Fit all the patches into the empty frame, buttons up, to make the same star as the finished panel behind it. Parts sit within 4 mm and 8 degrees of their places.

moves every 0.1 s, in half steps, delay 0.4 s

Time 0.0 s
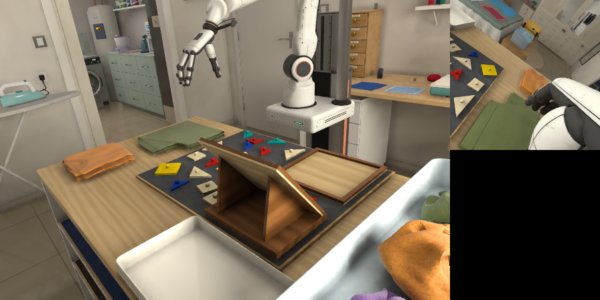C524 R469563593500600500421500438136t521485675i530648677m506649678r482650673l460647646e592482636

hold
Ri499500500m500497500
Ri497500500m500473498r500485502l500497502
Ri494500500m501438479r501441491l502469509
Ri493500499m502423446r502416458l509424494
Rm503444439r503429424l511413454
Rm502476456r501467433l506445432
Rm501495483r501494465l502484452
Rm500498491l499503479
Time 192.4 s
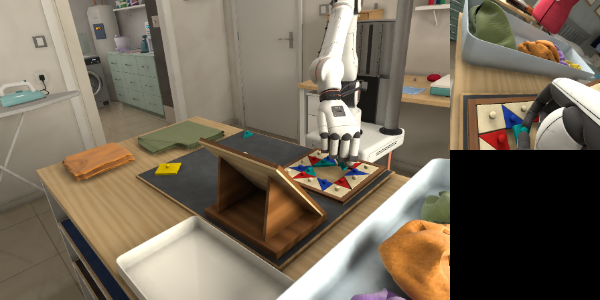C524 R579616470500600501500501400001t524550654i526580657m509563595r486559584l469558576e615503584

hold
R502500503
hold
hold
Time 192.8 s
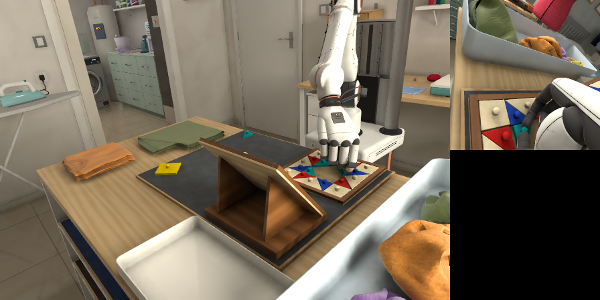C524 R579621470500600501499501400001t524550654i526580657m509563595r486559584l469558576e614503582

Rt500501500i500498499
R501498502t499500500i500499500
R501496502t500499500i500501500
R499494503t500498500i500502500
R498490501t501498500i500503500
R498484501t500497500i499503500
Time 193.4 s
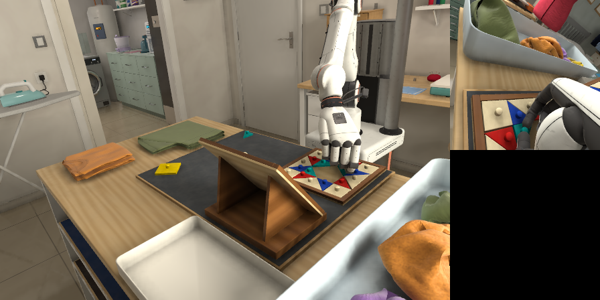C524 R580621470500600501499501400001t524549654i526580656m509563595r486559584l469558576e614503582

R497472507t500495500i499507500m500500503r500500503l500499502
R491464512500502500500t500497500m500499507r500499506l501497504
R482468528m500499507r500499507l501498504
R470476544m499500507r500498504l501498504
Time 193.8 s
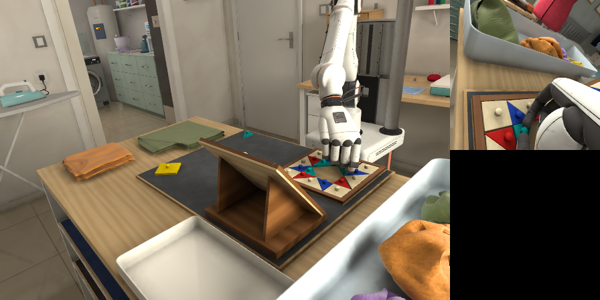C524 R580620470500600501499501400004t524547654i526582657m509563595r486559584l469558576e614503582

R453488566500502500500m499500503r500500503
R441496580m500500503r500500502l500500503
R436500588502502499500m500500502r500500502
R436500588503502501500
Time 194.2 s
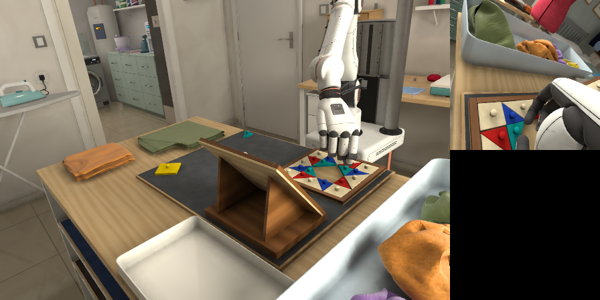C524 R578614473500600500498500400010t524544654i525589657m509562601r486558590l470555580e617503587

R436502591503502501500l500501502
R438502590503504501500
R436500588
R436500588
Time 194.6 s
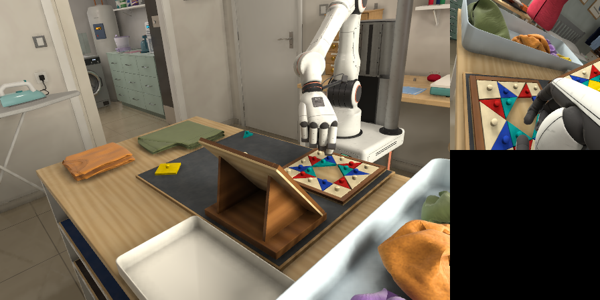C524 R567612488501600499497499400010t524544654i525590657m509561605r486557593l470555583e622503593

R436502588504502500500
R436502588
R435502589504502500500
R436502588504504500500
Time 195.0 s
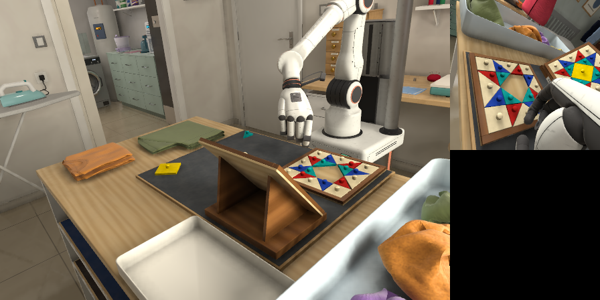C524 R554612507500600499494499400010t524544654i525590657m509561605r486557594l469556585e627504594

R435502589
R436500588503502501500
R438500587503502501500
R438502587
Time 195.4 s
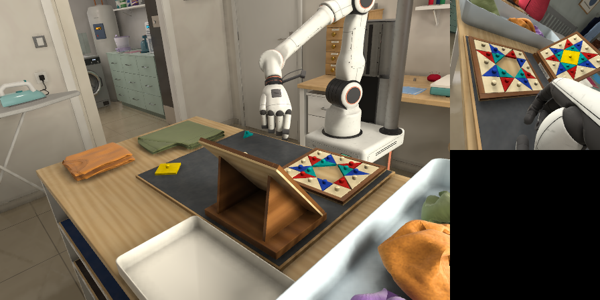C524 R540612526501600499493499400010t524544654i525590657m509561605r486557594l469556585e625503589

R436502588504502500500
R437504585
R446514573503502501500
R460524557503502501500
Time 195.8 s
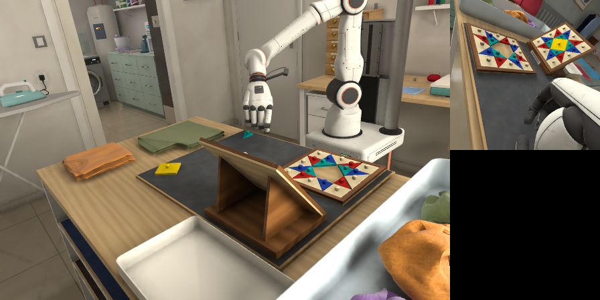C524 R527612545500600498491498400010t524544654i525590657m509561605r486557594l469556585e617503586

R475528539
R485524521
R494514509
hold
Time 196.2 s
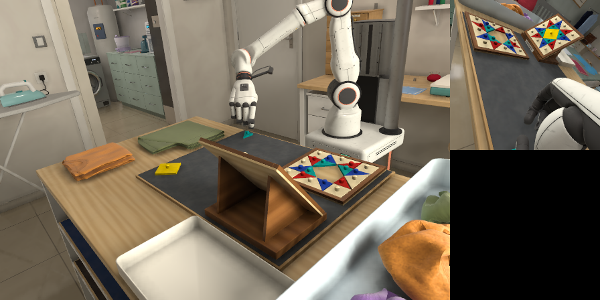C524 R514613562501600499489499401010t524544654i525590657m509561605r486557594l469556585e604504587

R500498500
hold
R500500500t500503500i500497500
R500508500t500505500i500495500
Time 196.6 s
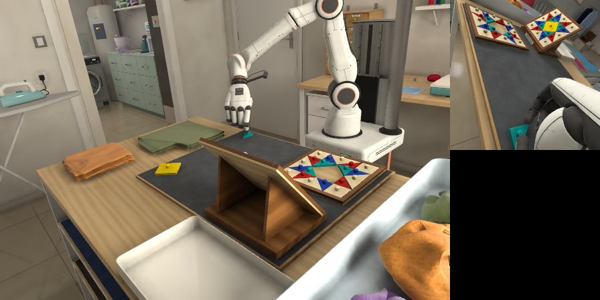C524 R511618568501600499489500401010t524544654i525590657m509561605r486557594l469556585e598505589

R501516497
R501518497t500503500i501495500
R502516499t500502500i501494499
Rt500502500
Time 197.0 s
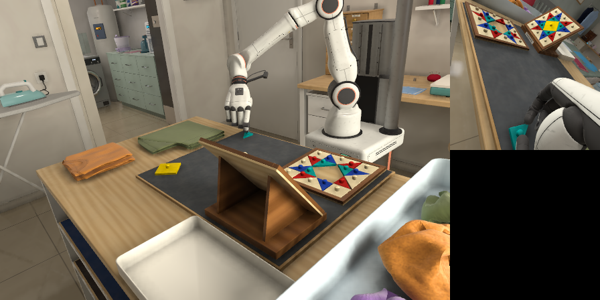C524 R510618568500600500489500401010t524544654i525589657m509561605r486557594l469556585e598505589

Rt500497501i500495500
Ri500495500
Rt500500499i500499499l501500499
Rt500504498i500499498m500500496r500500496l501500496
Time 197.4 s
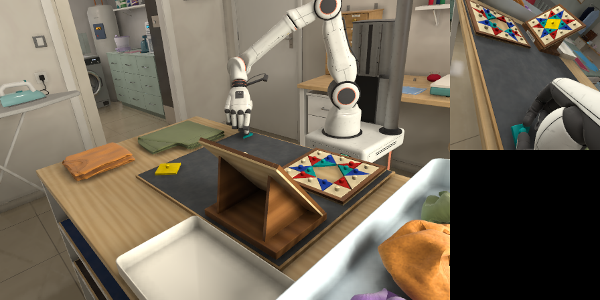C524 R510622568501600500489500401002t524549654i526583657m509561605r486557594l469556585e597505589

Rt500504499m500500495
Rt500504499i500497499r500500496l501500496
R501490502m500500495r500500496l500501496
R500480500t501503500m500500496r499500496
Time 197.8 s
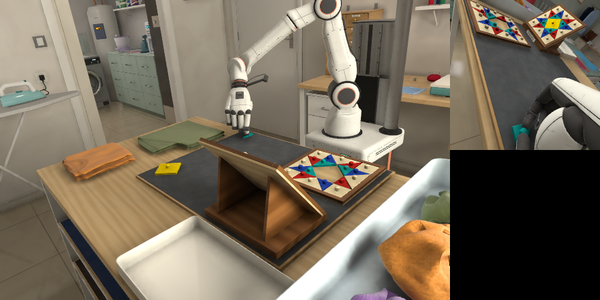C524 R510622568500600500489500401002t524547655i526579657m509561605r486557594l470556585e597505589

R502470496501502502500m500500496r499501497l500501497
R509466488502506499500m500501497r499501498l500501498
R517464471500512500500
R525470452500518500500m500501498r500502498
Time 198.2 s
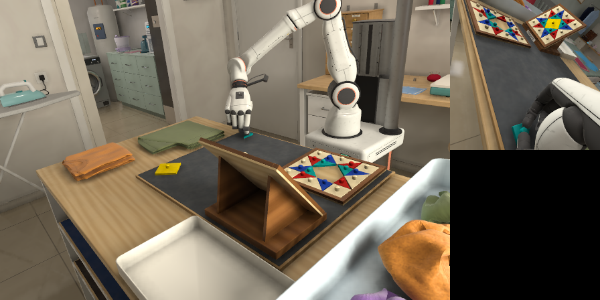C524 R510621568501600500489500401000t524549654i526580656m509562600r486557589l470556580e597505589

R537480430500526500500
R547492413500534500500
R551498403498536501500
R550498406498536501500
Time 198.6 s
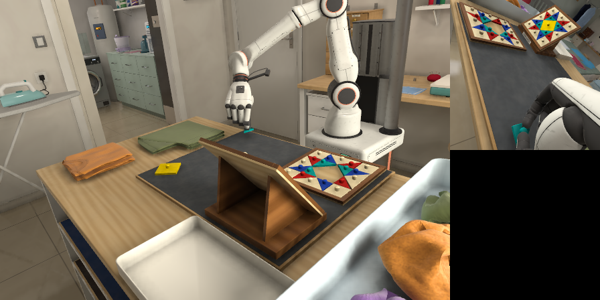C524 R512615565500600500484500401001t524549655i526579656m509562595r486557585l469558577e603504588

R547498413497534502500
R543498420497530502500
R539498429498528501500
R534498440498524501500
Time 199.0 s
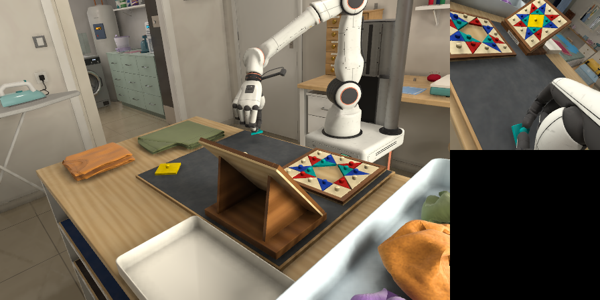C524 R521612548501600501462502407001t525549655i526580656m509563594r486559584l469558576e620503586

R529498445497522502500
R526498447498520501500
R527498448498518501500
R526500451498518501500
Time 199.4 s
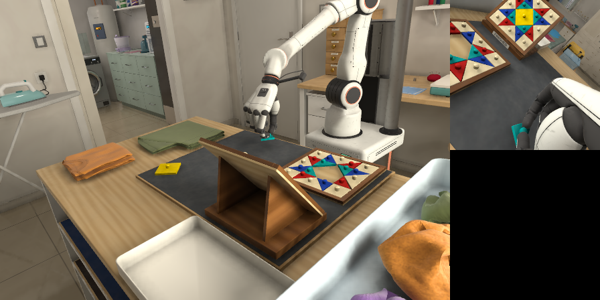C524 R530612530501600502441502419001t525549655i526580656m509563594r486559584l469558576e632505592

R526500454498518501500
R526498454497518499500
R525498452497518499500
R526500451497520499500
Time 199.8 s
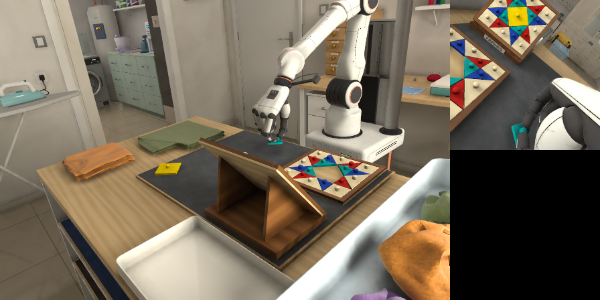C524 R536612518500600501429501429001t525549655i526580656m509563594r486559584l469558576e633505598

R527500448499520498500
R527498444500522500500
R534500433500526500500
R541498421497530499500
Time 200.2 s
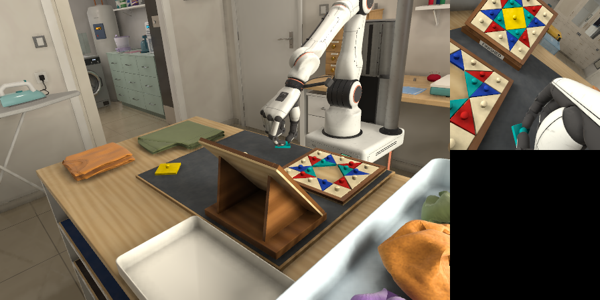C524 R541612508500600501421501439001t525549655i526580656m509563594r486559584l469558576e629505600

R546500411497534499500
R547500408500536500500
R549500404500538500500
R547500408499536498500t500504498i500498500
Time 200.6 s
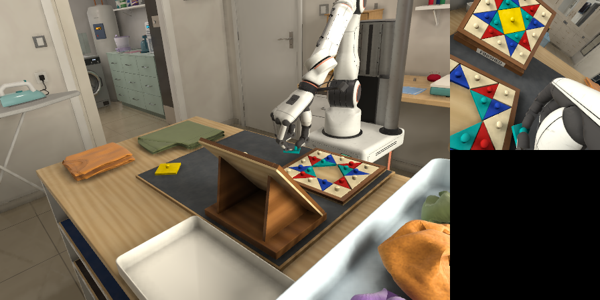C524 R547612495500600501411501454001t525549655i526579656m509563594r486559584l469558576e622504595

R542506423499530498500
R532510438501524497500
R522510459499516498500
R511510479499508498500
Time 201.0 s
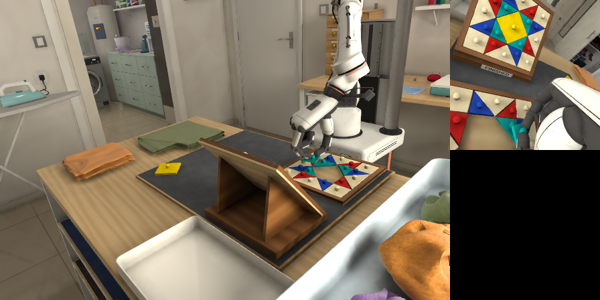C524 R557612475499600500402499480001t525549655i526580656m509563594r486559584l469558576e614503577

R505506492
R502502499499500498500
hold
hold
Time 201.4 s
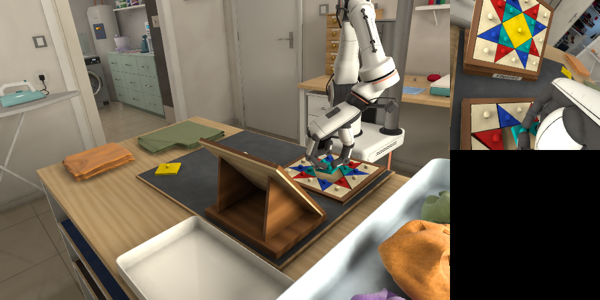C524 R565614461500600501400500499000t524550654i526580657m509563594r486559584l469558576e612507560

hold
hold
R498498504
hold
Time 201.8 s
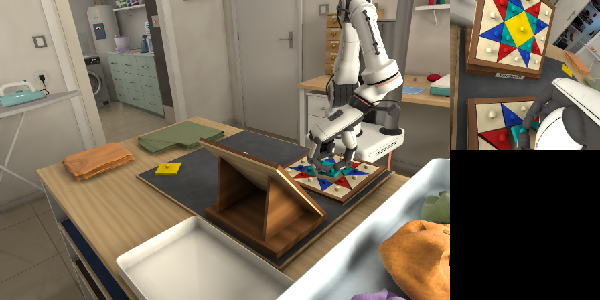C524 R566615460500600500400500500000t524550654i526580657m509563594r486559584l469558576e612508558

R498496504
hold
R499498503500502500500
hold
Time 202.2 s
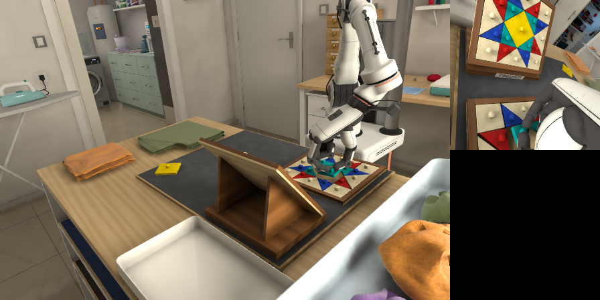C524 R565615460500600500400500500000t524550654i526580657m509563594r486559584l469558576e612508558

R500504500500502500500
R500512500500508500500t501502499i501497498
R501520502500510500500
R501522502
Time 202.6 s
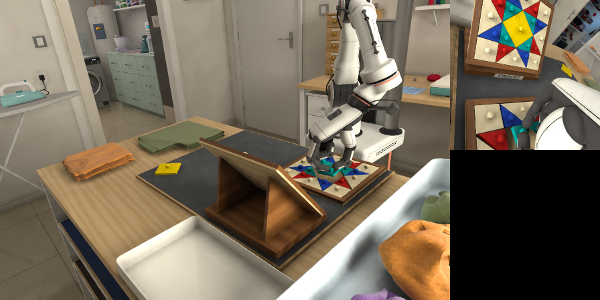C524 R565615460500600500400500501000t524550654i526580657m509563594r486559584l469558576e612508558

R500520500
R500512496
R499506494
hold
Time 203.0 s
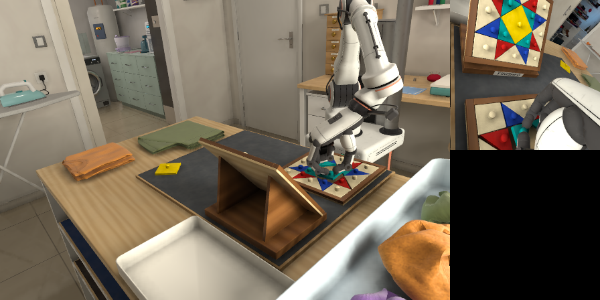C524 R565618460500600500400500506001t524549654i526580657m509563594r486559584l469558576e612508556

hold
hold
Rt500502500i500499500
Rt500501500i500499500
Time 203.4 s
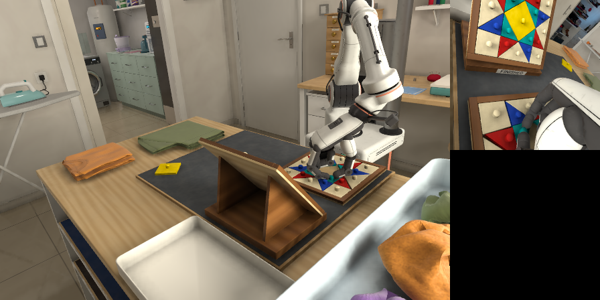C524 R565621458500600500400500506001t525549654i526580656m509563594r486559584l469558576e612509553

Rt500499500i500501500
R499498503t500498500i500502500
Rt500497500i500503500
Rt500497500i500503500
Rt500495500i499508500m500499504r500499503l500499502
Rt500497500m500499507r500499506
R501498502i499505500m500500508r500499506l500499502
Rm500500507r500499506l501500502
Rr500500503l501500502
Rr500500503l500500502
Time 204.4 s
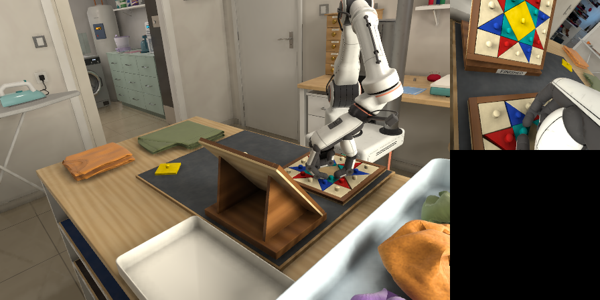C524 R565620458500600500400500506007t524545655i526585657m509563595r486559584l469558577e612509553

R499494503m500500501l500500502
R499486503l500500502
R497478502l501500502
R493470504m500500501l501500502
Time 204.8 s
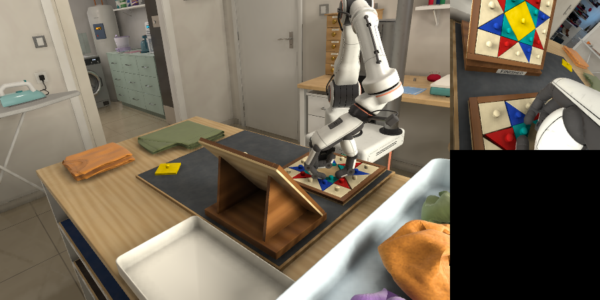C524 R565620458500600500400500506011t524543655i525590657m509562604r486557592l469557580e612509553

R480466510500498500500l501499502
R460470515500494500500
R436480522500492500500
R414492531500490500500
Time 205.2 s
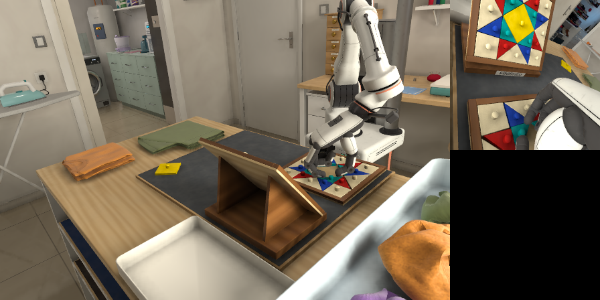C524 R565618458500600500400500505011t524543655i525590657m509562605r486557593l469557582e612509554

R400496535498488501500
R395498538498488501500
R395496538499488503500
R393498540499488503500
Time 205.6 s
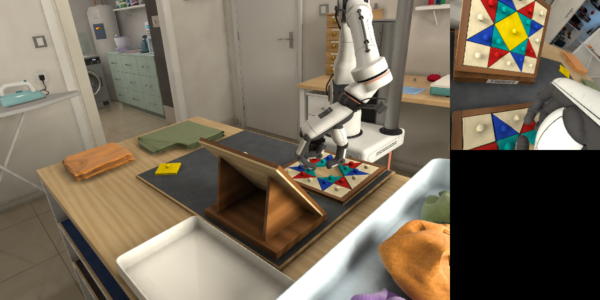C524 R557613461501600501400501502011t524543655i525590657m509562605r486557594l470556584e610508559

R395498538499488503500
R395498538499488503500
R396498537499488503500
R395498536499488503500
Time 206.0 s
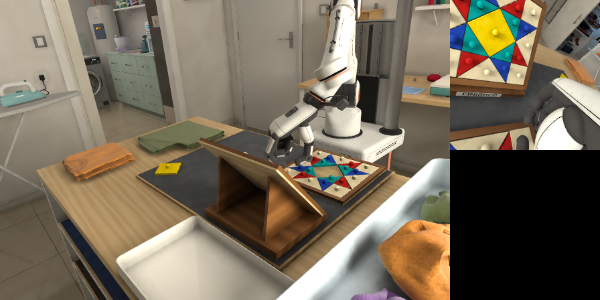C524 R535612469501600501400501493011t524543655i525590657m509562605r486557594l470556584e606507563

R396498537498488501500
R395498538497488502500
R395498538498488504500
R395498538499488503500
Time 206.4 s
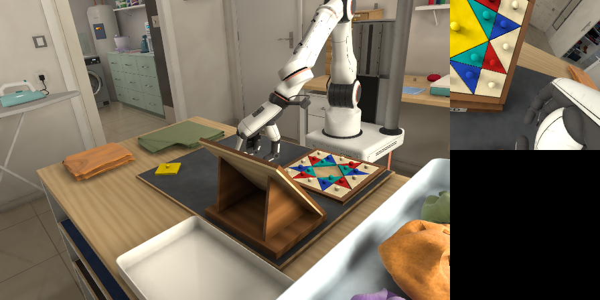C524 R512612477501600501402501483011t524543655i525590657m509562605r486557594l470556584e600507564

R395498536499488503500
R394498537499488503500
R395498538499488503500
R396498537499488503500
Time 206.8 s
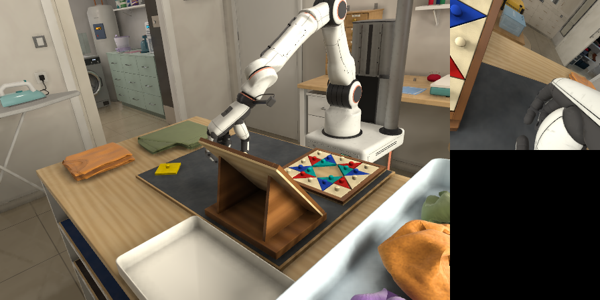C524 R489612485502600500404502473011t524543655i525590657m509562605r486557594l470556584e591510563

R394498537498488504500
R394500537497488502500
R401504534498490501500
R422516526499492503500
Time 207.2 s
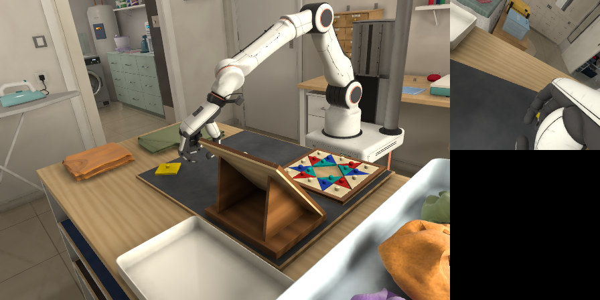C524 R467612493502600501407502464011t524543655i525590657m509562605r486557594l470556584e578515562

R444524520499492503500
R466526514
R483520506
hold
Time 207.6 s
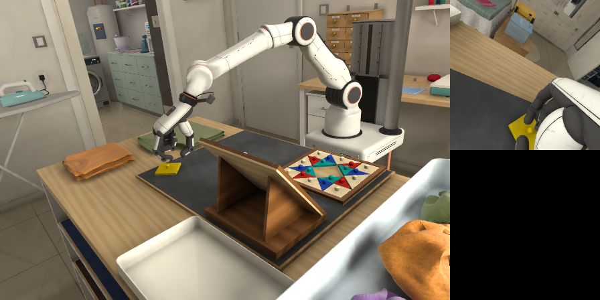C524 R444613501502600501410502456011t524543655i525590657m509562605r486557594l470556584e563525561

R500500500
hold
hold
hold
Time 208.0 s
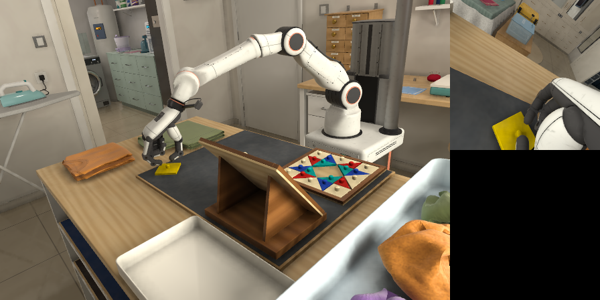C524 R435618504501600501412502453011t524543655i525590657m509562605r486557594l470556584e556532561

hold
R503498498
hold
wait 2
R504506502t500505500i500495500
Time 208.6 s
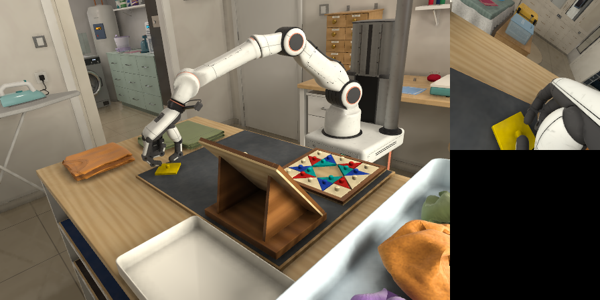C524 R435618504501600501412501453011t524543655i525590657m509562605r486557594l470556584e556532561

R507514503498500501500
R507518503i500495500
R504514502t500503500i501495500
Ri501495500
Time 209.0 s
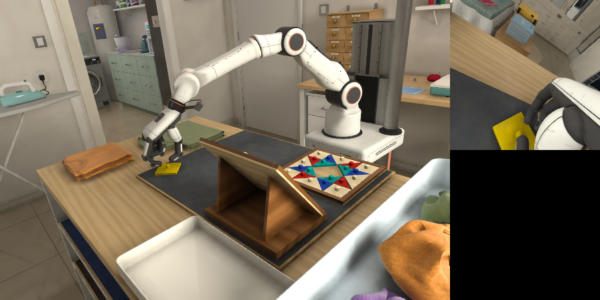C524 R435618503501600501412501453011t524543655i525590657m509562605r486557594l470556584e556532561

Rt500503500i501495500
Rt500503500i500495500
Rt500500499i500498499m500500499
Rt500501498i500498498m500500496r500500496l500500497
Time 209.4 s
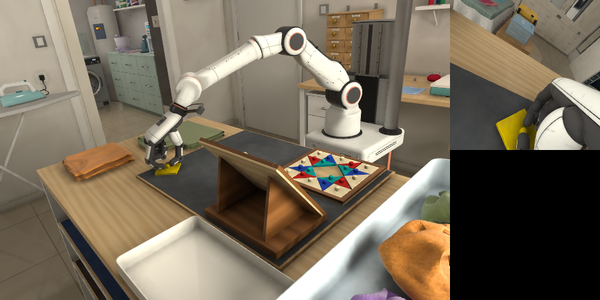C524 R436622504500600500412500453002t524549655i526583657m509562605r486557594l470556584e556531561

R501500502m500499495
Rt501505499i501496499m500500495r500500496l501501496
Rm500500495r500500496l501501496
Rm500500496r500500496
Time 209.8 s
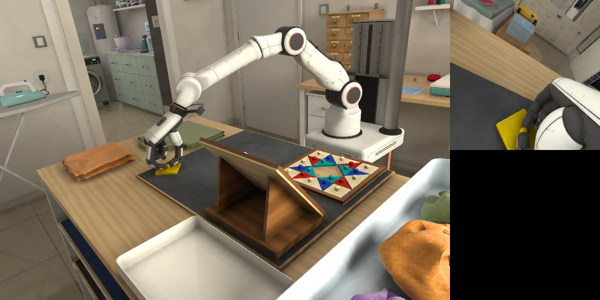C524 R436622504500600500412500453001t524549655i526580657m509562605r486557593l470556584e556531561

Rm500500496r500501496l500501497
hold
Rm500501498r499502498l500501498
hold
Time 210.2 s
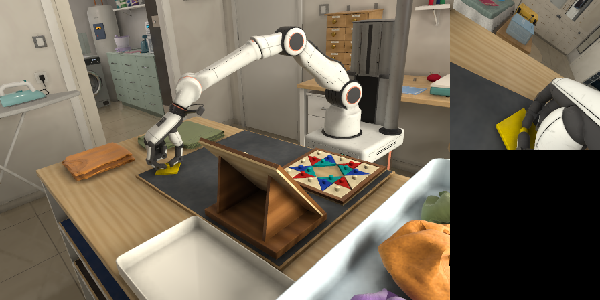C524 R436622504500600500412500453000t524550655i526580657m509562598r486557588l470557579e556532562

hold
R501490502
R503480501
R507468500
R515464498
R533464492
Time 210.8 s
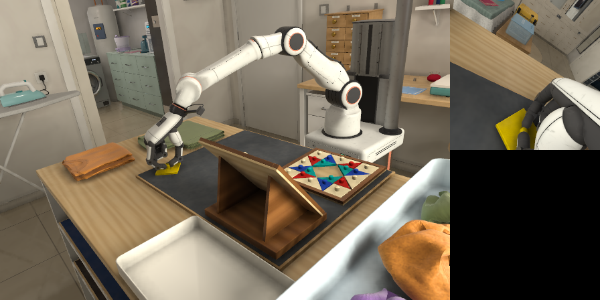C524 R436622504500600500412500453000t524550655i526580657m509562595r486559584l469558576e556532562

R554468488
R578478483
R597490478
R605498476
